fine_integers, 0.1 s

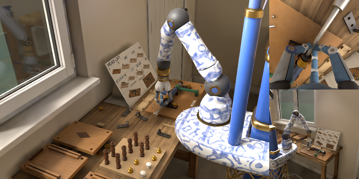R 380 -133 53, 1 4 -100, 100 -1 1, 4, tips 0 -17 146, 6 4 143, -4 5 145. Base. Camera -153 1141 893, 43 -77 -47, -88 -46 -5
37951,-13342,5275,-22204,-21939,-490,420,0,-1675,14589,583,439,14332,-404,476,14504,0,0,0

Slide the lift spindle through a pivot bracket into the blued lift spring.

37969,-13756,5353,-22217,-21955,-456,2143,0,886,13059,-1841,-1100,12211,2218,-1321,12035,-17,-3,0
